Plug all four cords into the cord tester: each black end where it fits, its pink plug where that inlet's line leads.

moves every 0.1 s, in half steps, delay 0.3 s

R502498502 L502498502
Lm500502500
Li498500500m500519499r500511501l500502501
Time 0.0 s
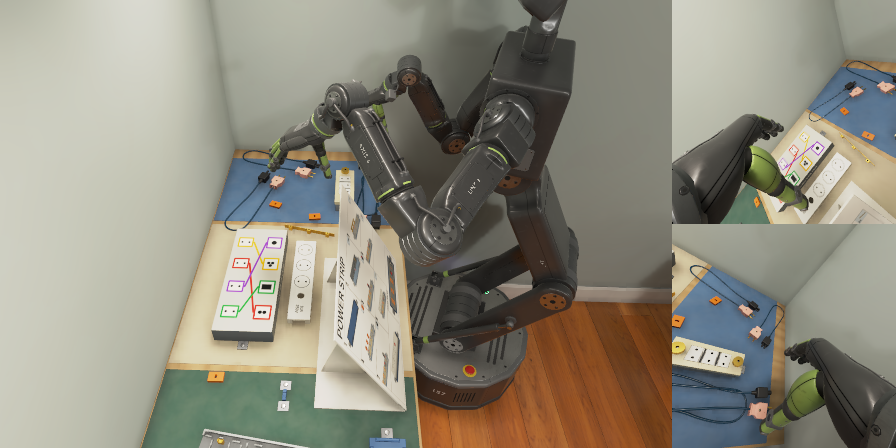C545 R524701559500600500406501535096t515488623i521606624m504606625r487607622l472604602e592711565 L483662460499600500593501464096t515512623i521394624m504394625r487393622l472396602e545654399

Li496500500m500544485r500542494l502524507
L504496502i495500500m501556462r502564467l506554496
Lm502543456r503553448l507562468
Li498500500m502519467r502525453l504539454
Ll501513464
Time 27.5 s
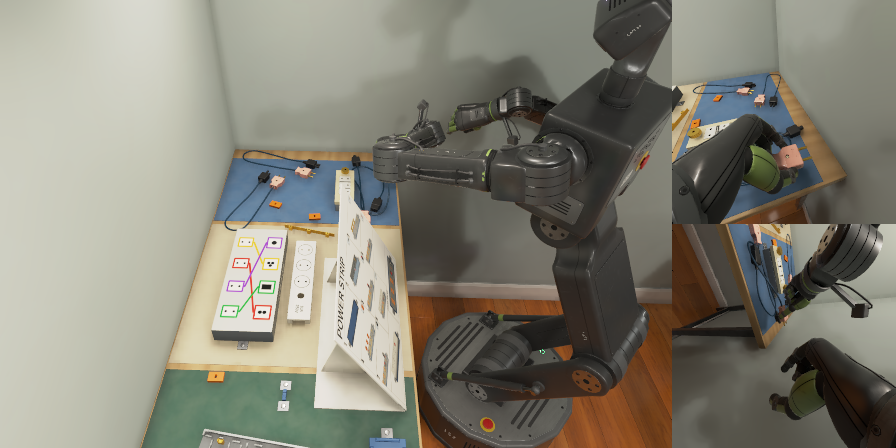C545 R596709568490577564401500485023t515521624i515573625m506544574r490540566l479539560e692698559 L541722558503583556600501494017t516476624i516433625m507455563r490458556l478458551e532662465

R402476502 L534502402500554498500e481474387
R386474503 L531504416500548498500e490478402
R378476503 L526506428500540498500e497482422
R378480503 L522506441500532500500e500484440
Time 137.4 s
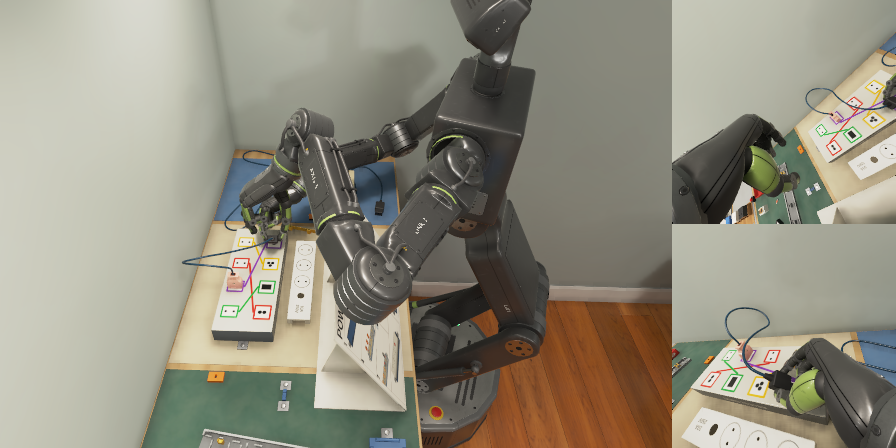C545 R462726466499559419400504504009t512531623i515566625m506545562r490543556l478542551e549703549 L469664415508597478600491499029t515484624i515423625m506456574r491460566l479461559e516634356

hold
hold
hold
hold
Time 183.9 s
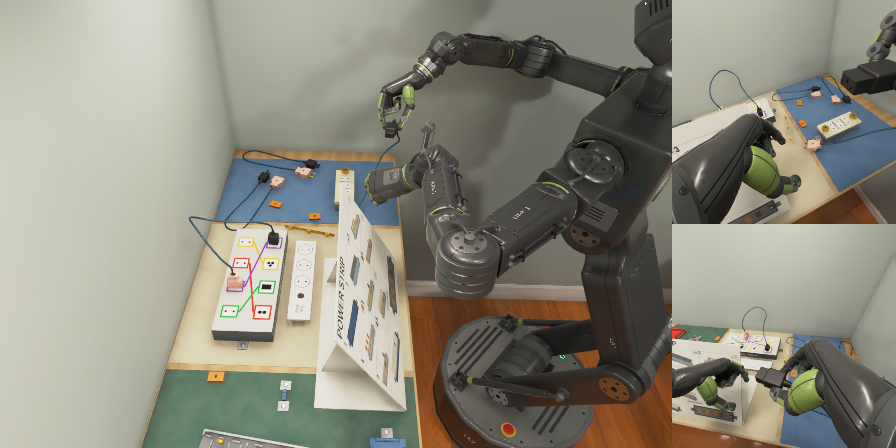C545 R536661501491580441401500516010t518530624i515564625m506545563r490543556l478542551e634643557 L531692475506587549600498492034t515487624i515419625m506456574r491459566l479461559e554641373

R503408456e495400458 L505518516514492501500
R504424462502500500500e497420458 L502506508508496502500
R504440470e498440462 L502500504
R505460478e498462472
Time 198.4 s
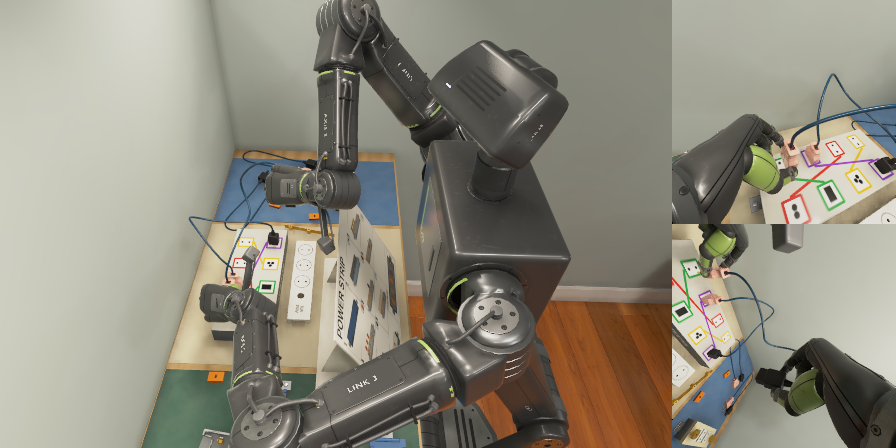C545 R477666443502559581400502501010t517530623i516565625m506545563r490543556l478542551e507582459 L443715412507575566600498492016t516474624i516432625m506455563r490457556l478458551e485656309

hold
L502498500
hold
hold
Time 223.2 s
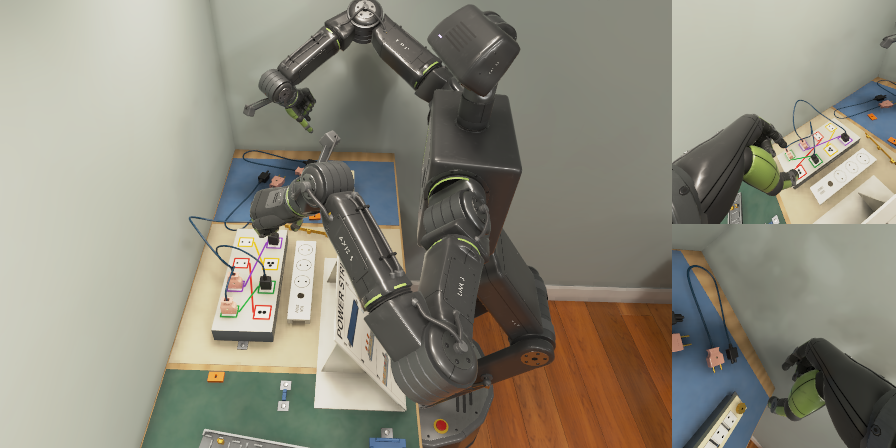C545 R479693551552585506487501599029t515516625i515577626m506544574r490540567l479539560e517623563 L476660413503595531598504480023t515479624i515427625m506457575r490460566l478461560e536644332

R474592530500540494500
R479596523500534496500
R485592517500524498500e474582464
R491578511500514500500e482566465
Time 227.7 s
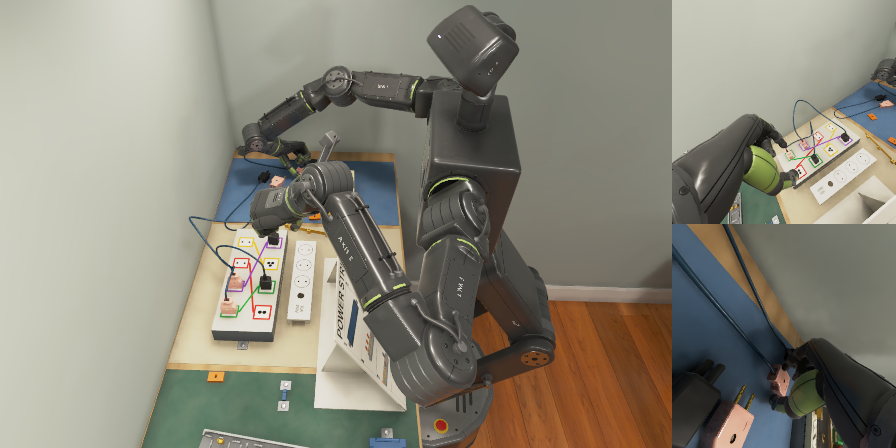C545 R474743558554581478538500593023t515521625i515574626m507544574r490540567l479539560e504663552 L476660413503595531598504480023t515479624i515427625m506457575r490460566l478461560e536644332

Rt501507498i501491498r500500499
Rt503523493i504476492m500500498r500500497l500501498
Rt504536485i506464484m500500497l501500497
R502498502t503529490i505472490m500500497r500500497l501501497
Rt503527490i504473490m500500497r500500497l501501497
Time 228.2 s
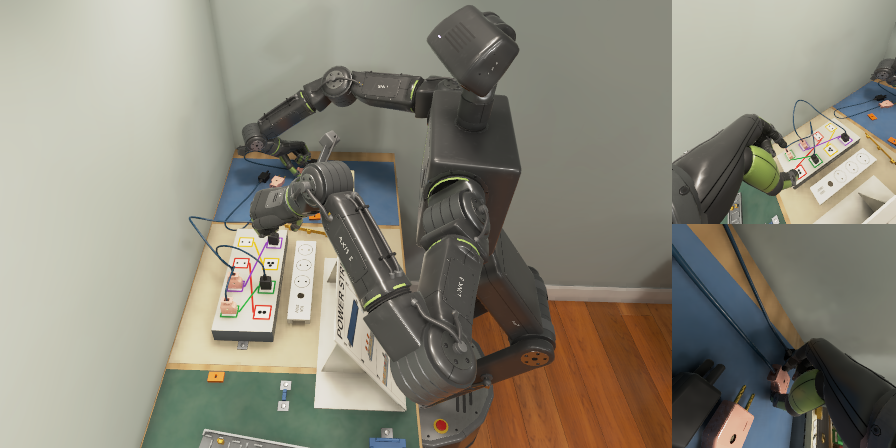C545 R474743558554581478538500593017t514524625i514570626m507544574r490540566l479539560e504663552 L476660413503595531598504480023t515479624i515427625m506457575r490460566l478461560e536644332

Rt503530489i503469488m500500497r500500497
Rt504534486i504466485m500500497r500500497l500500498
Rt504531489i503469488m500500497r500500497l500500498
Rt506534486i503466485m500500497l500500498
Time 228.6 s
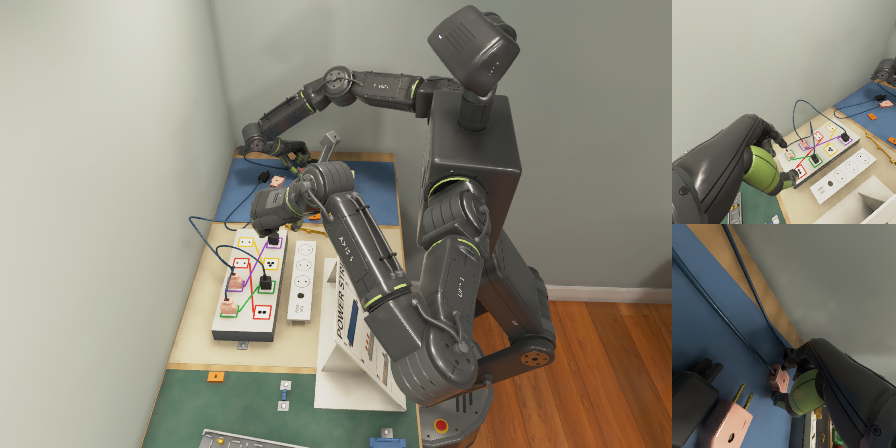C545 R474743558554581478538500593015t514526624i517569626m507544571r490540563l479540556e504663552 L476660413503595531598504480023t515479624i515427625m506457575r490460566l478461560e536644332

R500500502t507539482i503461480m500500497r500501497l500501498 L502496504t500504500i500497500
R498488502t508539482m500500497l500501498 L498484506
R500460502498498500500t507536485i504463483m500500497 L500470508t500503500i500497500
R504432498500496502500t504529489i504470488r499501498l500501498 L503458516502500500500
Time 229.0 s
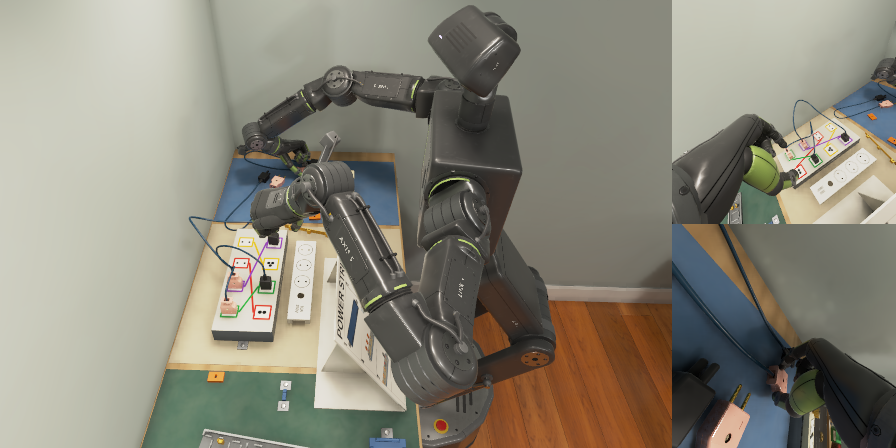C545 R475742558555581478538499592014t512527624i523568626m507544567r491540559l479540554e504662552 L476660412503595531598504480023t515479624i515427625m506457575r490460566l478461560e535644332

R508414494500492502500t503521494i503478493m500501498 L506454528504502500500
R507394492500488502500t502518495i500481494e515420521 L501458548506504500500
R509380489500484502500r500502499e519408517 L496466568508504498500
R509374485500478504500t504521494i500479493 L493478587510506497500
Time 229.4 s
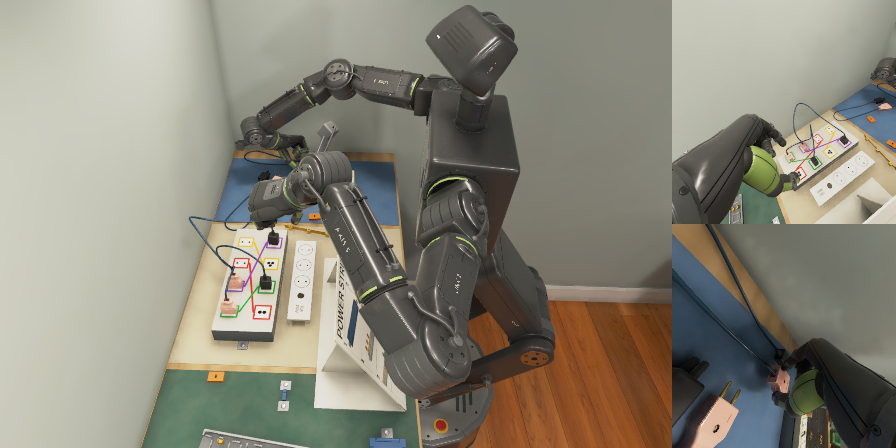C545 R474735558555581479536500593015t513526624i518568626m507544563r490541557l478541552e505657555 L475655414503595532598503480028t515483624i515424625m506457575r490460566l478461560e533641333

R511376481502472504500t504526492i503475491 L494492601512506497500
R513378477502468504500t504530490i504471489e528420504 L493506611512506495500e443452550
R515378475500466504500t504533487i505467486e532414496 L493518615514508495500e439456558
R515382475500466504500t505537485i506464484e535412490 L491528615514508495500e436466562
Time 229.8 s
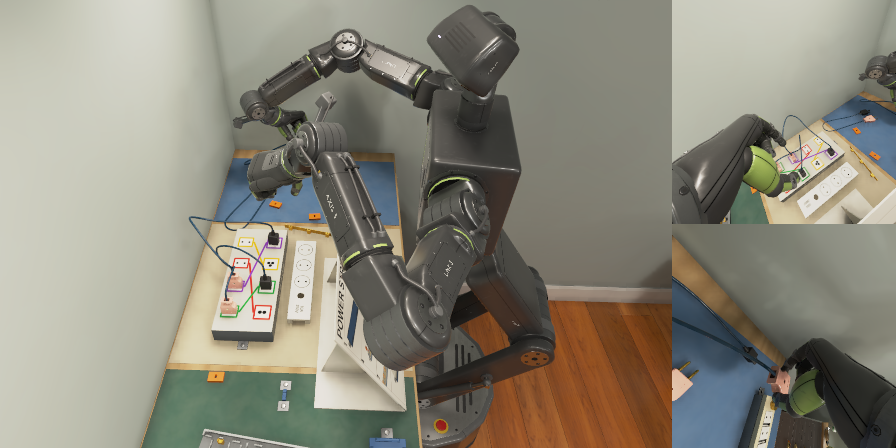C545 R475711555555583486525500597016t512525624i516568625m507545562r490543555l478542550e509638560 L475648428506593537597503477028t515483624i515423625m506457575r490460566l478461560e525631339

R514388473500464506500t505540482i507461480e537418486 L489538615516506495500e432478568
R514394473500462506500e541426485 L487546613516506495500e432490572
R514398473498462506500e543434489 L487554609514508495500e433500576
R516400471498462506500e545440489 L486560605514508497500
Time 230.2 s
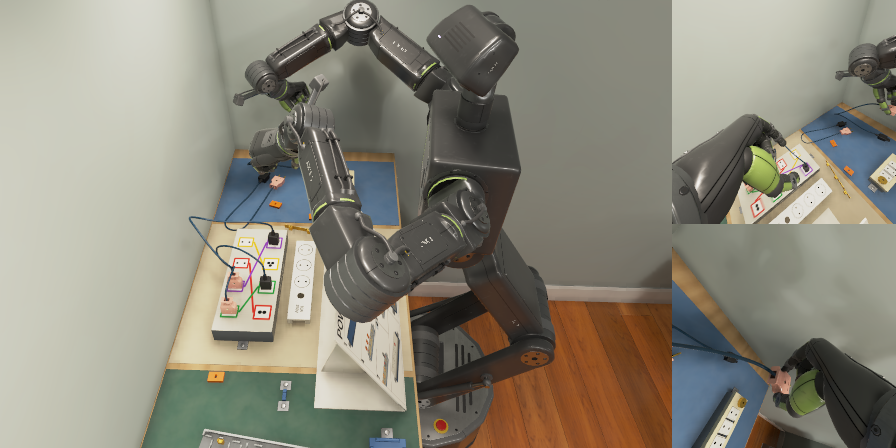C545 R478685551553585500500500600016t510526624i515568625m507545562r490543555l478542550e517620560 L473651452512589544596502471028t515483624i515423625m506457575r490460566l478461560e512622351

R516402471498462506500t512531489i503467486e553434481 L484568599514506497500
R516406471498460506500t513523494i501475491m500501499r500501499e555442483 L484580591514506495500
R518406471498460506500t513516497i500482495e552456495 L481586583514506495500
R518410471496460506500i501481494e546470503 L478596569512504495500
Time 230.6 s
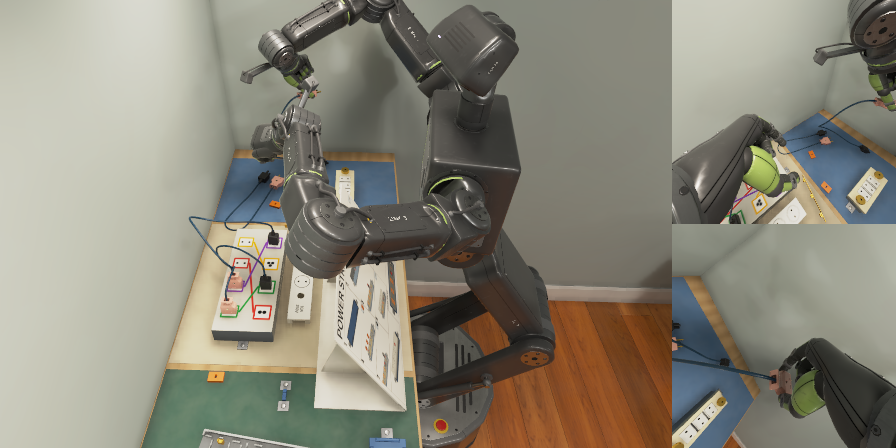C545 R480663546547587514472500596013t502528622i518567625m507545562r490543555l478542550e527605558 L470662476518584552594501466028t515483624i515423625m506457575r490460566l478461560e497621367

R516416473496462504500t507519495i503481494m500500501r499500500e544476503 L475604556510504497500
R515428477496466504500 L476606532508504498500
R513440479498472504500t502523493i503476492r500499501 L477598511506502498500
R509458483498480504500t502527491i503473490 L480580493
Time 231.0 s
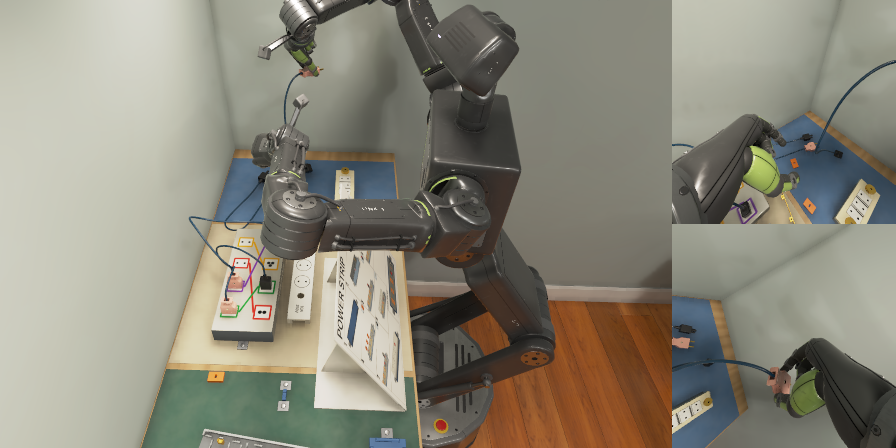C545 R483644540537589525445499584017t510525624i516568625m507546561r490544555l478542550e538595556 L466680495524578558592500462028t515483624i515423625m506457575r490460566l478461560e486631383

R507472490498486502500t502520495i502480494 L485562487
R506482494498492500500t503518495 L491540487
R504490496500496500500i501481494 L497522490
Ri501481494 L498506494
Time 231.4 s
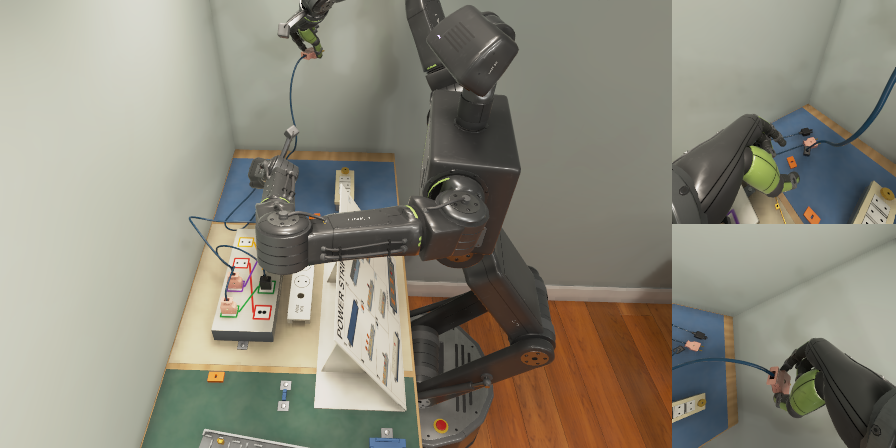C545 R484632536529591530429499570016t509526624i516568625m507546562r490543555l478542550e545592557 L461701500527575561591499459028t515483624i515423625m506457575r490460566l478461560e481648387

hold
hold
hold
hold
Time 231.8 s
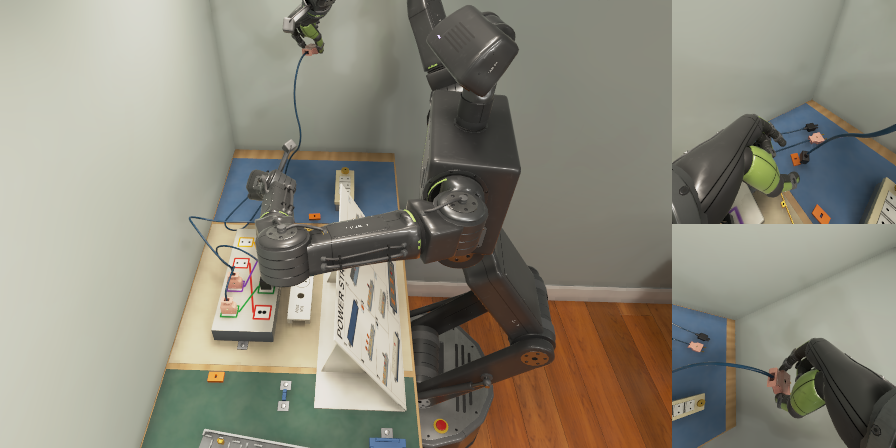C545 R485629536528591531426500567016t507526623i518568626m507546562r490543556l478542550e546591557 L459707498527575561592500460028t515483624i515423625m506457575r490460566l478461560e481653386

hold
L502498498
hold
hold
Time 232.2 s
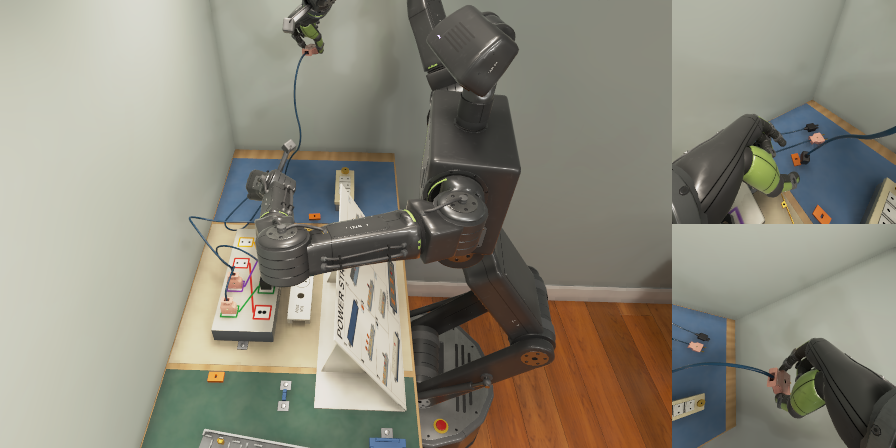C545 R485629536528591531426499567016t507526623i518568626m507546562r490543556l478542550e546591557 L459707498527575561592500460028t515483624i515423625m506457575r490460566l478461560e481653386

hold
L502498498502500500500
L500502504502504502500e498494506
L499512512500510504500
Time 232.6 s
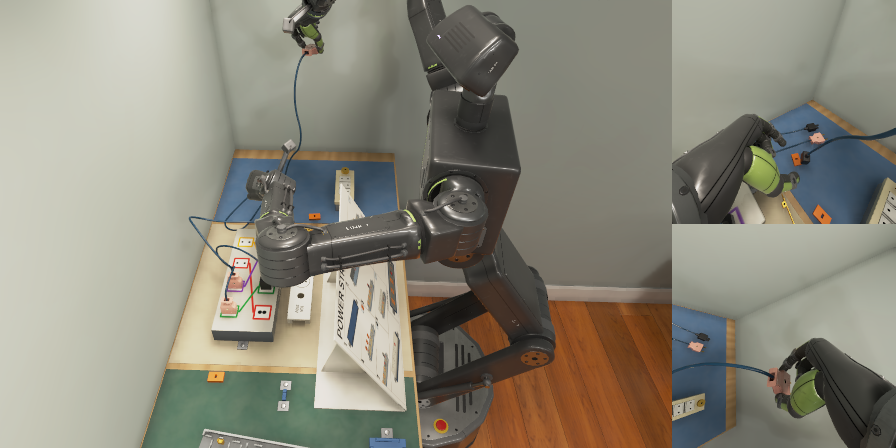C545 R485629535528591531426500567016t507526623i518568626m507546562r490543556l478542550e546591557 L459707498527575561592500460028t515483624i515423625m506457575r490460566l478461560e481653386

L495522522500518508500
R502496500 L494534532503522510500
L490542539505528512500
L489550543507532514500
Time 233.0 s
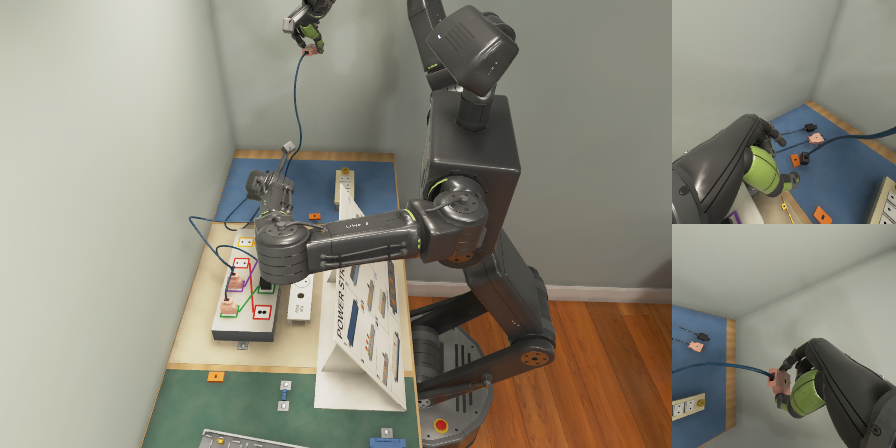C545 R485629535528591531426499567016t507526623i518568626m507546562r490543556l478542550e546591557 L459708499528575560590501457028t515483624i515423625m506457575r490460566l478461560e481652387

L484544541507530514500
L486538537505526512500e500490592
L492526529505520510500e502510564
L497522516504514506500e502520536
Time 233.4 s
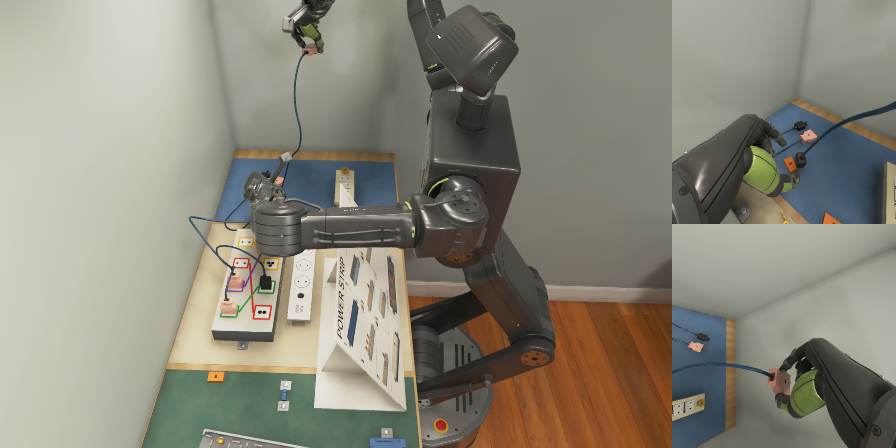C545 R484629535528591531426499567016t507526623i518568626m507546562r490543556l478542550e546591557 L457718507534575556579510440028t515483624i515423625m506457575r490460566l478461560e479648401

L498512508502508504500e501518518
Le500508508
hold
hold
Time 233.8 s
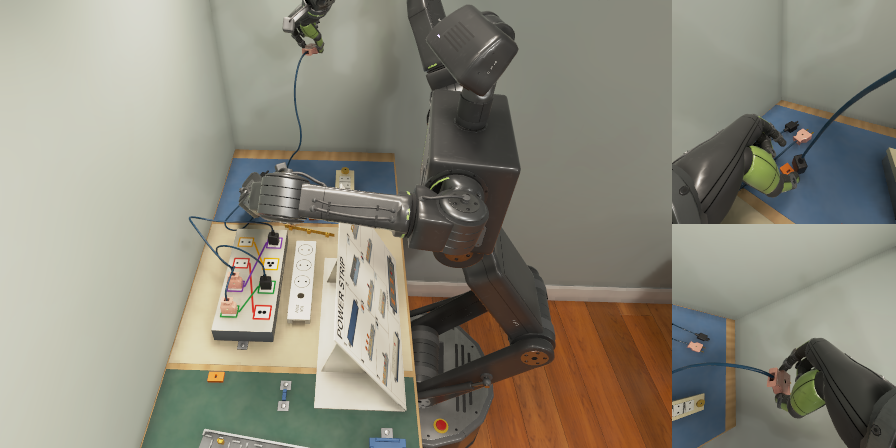C545 R485629536528591531426500567016t507526623i518568626m507546562r490543556l478542550e546591557 L454725513537576553568517428028t515483624i515423625m506457575r490460566l478461560e479648416

hold
L510518507
Re498500498 L517536517502502502500e500552504
L519540521e502558502
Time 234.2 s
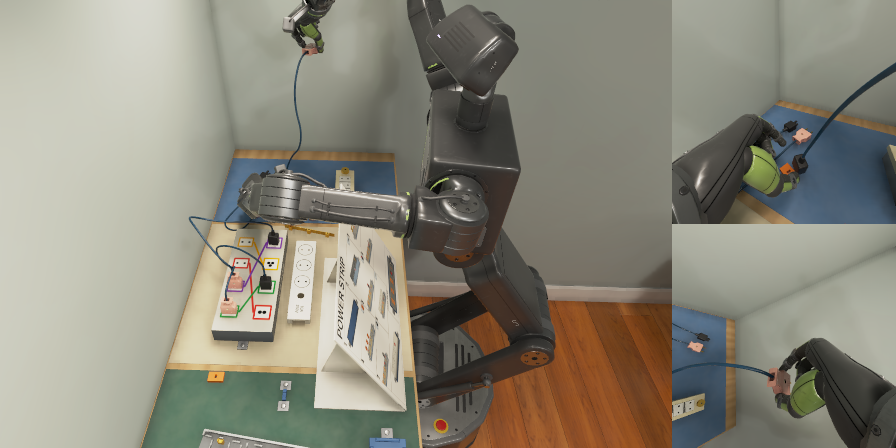C545 R485629536528591531426499567016t507526623i518568626m507546562r490543556l478542550e546591557 L454725514537576553567517427028t515483624i515423625m506457575r490460566l478461560e479649417

L515530517e502546506
Rt506518496 L513518513e502530508
L508510507
L504502502
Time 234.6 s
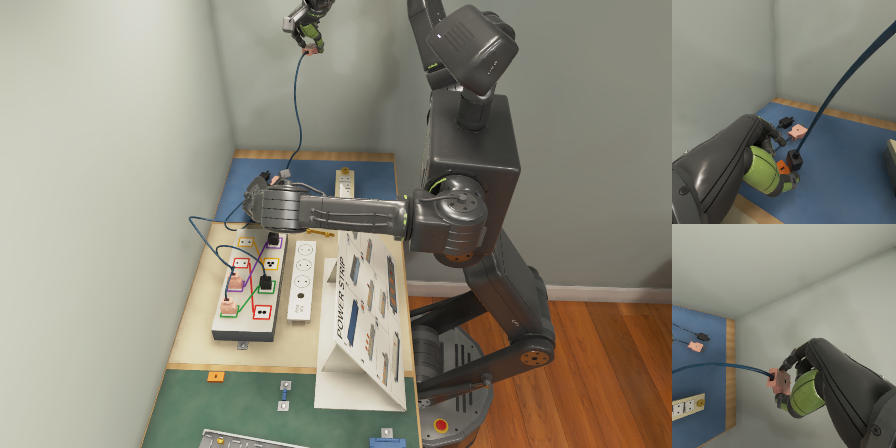C545 R485629536528591531426500567016t507526623i518568626m507546562r490543556l478542550e546591557 L457732517537576553566518427028t515483624i515423625m506457575r490460566l478461560e479657418

hold
hold
Lt500494500i500505500
hold
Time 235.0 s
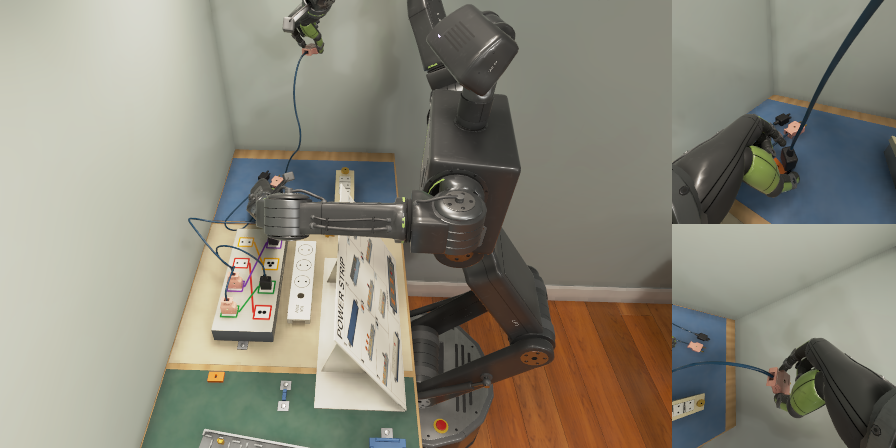C545 R485629536528591531426500567016t509526624i518568626m507546562r490543556l478542550e546591557 L458735519537576553566518427028t515483624i515423625m506457575r490460566l478461560e479661418

Li500505500
Lt500496500i500505500
Lt500496500i500505500
Li500505500
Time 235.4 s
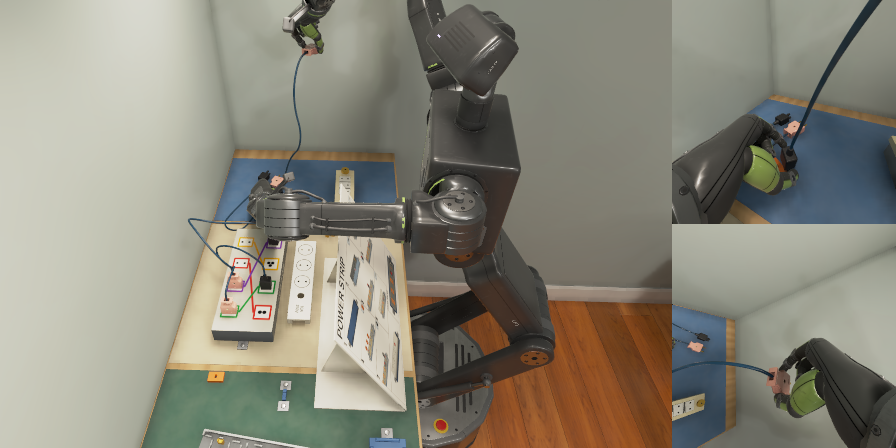C545 R485629536528591531426500567016t509525624i518568626m507546562r490543556l478542550e546591557 L458735519537576553566518427021t515478624i515427625m506457575r490460566l478461560e479661418

Lt500496500i500505500
Rt504519495 Lt500496500i500505500
Lt500499500i500501500
Lt501486496i502515495m500500498r500500498l500500499
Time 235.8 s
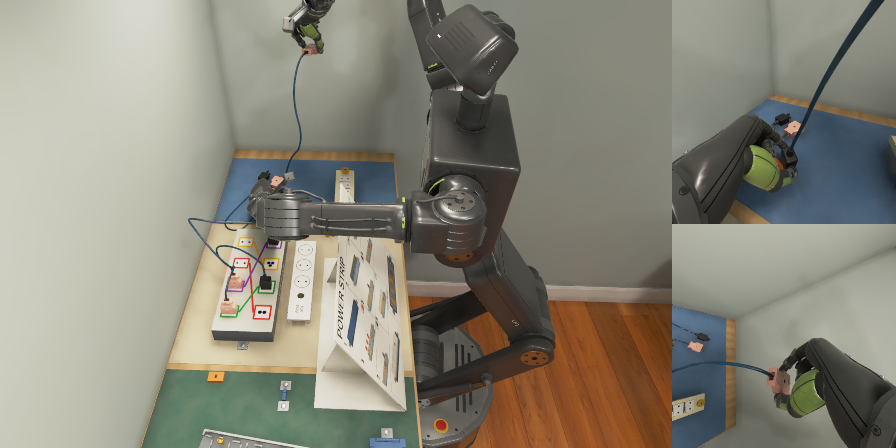C545 R485629536528591531426500567016t509525624i518568626m507546562r490543556l478542550e546591557 L458735519537576553566518427015t515474624i515433625m506457575r490460566l478461560e479661418

Lt503471489i505529488m500500497r500500497l501500497
Lt505460481i508538480m500500497
Li508537480m500500497r500500497l501499497
Li508538480m500500497r500500497l501499497
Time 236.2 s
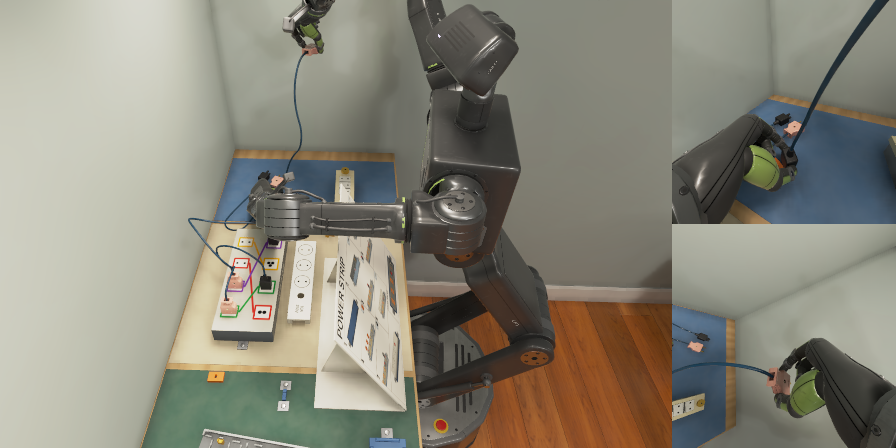C545 R485629536528591531426500567016t508526624i518568626m507546562r490543556l478542550e546591557 L458735519537576553566518427011t515472624i515435625m507457574r490460566l478461559e479661418

Lm500500497
Lt504462482m500500497r500500497l500500498
Lm500500497r500500497l500500498
hold
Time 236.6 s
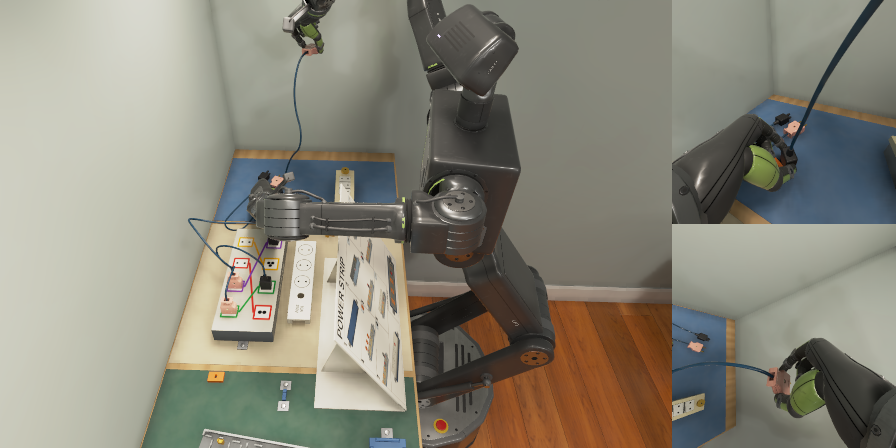C545 R485629536528591531426500567016t508526624i518568626m507546562r490543556l478542550e546591557 L458735519537576553566518427010t515470624i515435625m507456570r490460562l479460555e479661418

Lm500500497r500499497l500499498
L502494498
L502478498500498500500m500500497l500499498
Rt503518495 L502456494
L501434486500496500500m500499498r499499499l500499499
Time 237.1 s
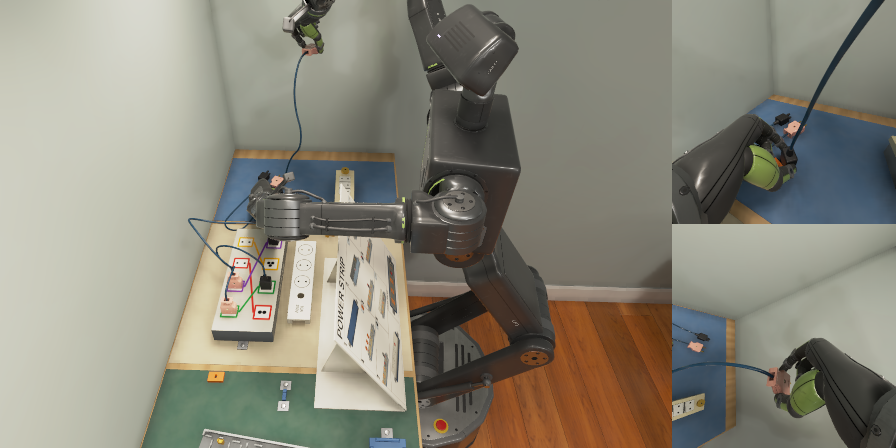C545 R485629536528591531426500567016t508526624i518568626m507546562r490543556l478542550e546591557 L458735519537576553566518427010t515470624i515435625m507456566r490459558l479460553e479661418

R502498496 L499418478500492498500
R498498496498498502500 L500404462498488496500
R494498496 L501394448498482496500r500498499
R492498496 L500394432498476496500
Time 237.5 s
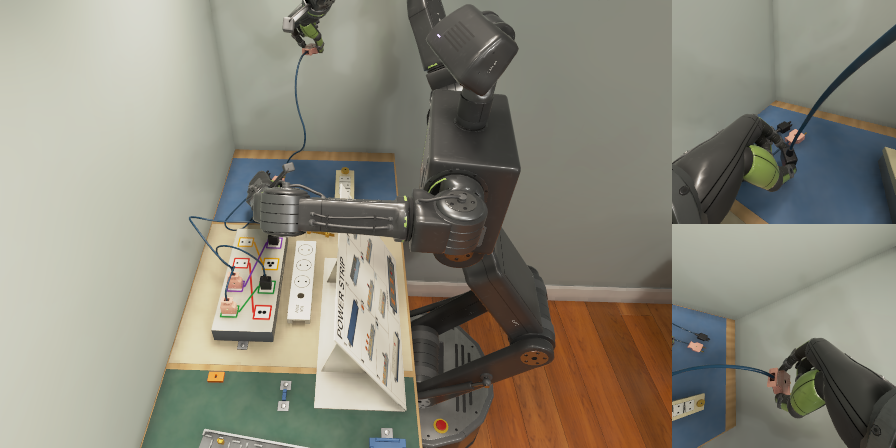C545 R485629536528591531426500567016t507526623i518568626m507546562r490543556l478542550e546591557 L458725517536576554568518429010t515470624i515435625m507456563r490459556l478459551e479655415

R490498493498498502500 L501402422498472496500
R488498493 L501410414498470494500
R486498493496498502500 L500416408498468494500
R480500495496498502500 L500420404500464494500
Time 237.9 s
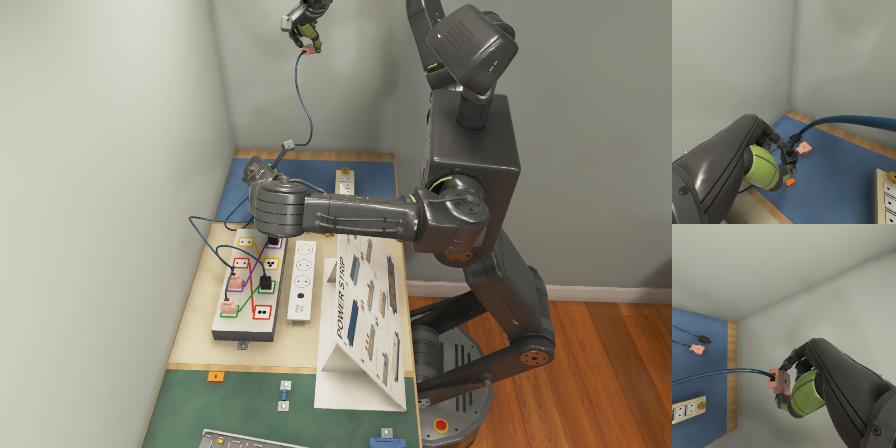C545 R483629536527592530425500567016t507526623i518568626m507546562r490543556l478542550e545591557 L457703506529576558578515440010t515470624i515435625m507455563r490457556l478458551e480640400

R478500495496496504500 L502426400500462492500e553460409
R474500494494496504500t506518496 L502432396500462492500e561456416
R472500494494496504500 L500436394500460492500
R466502494494496504500 L499440392500460492500
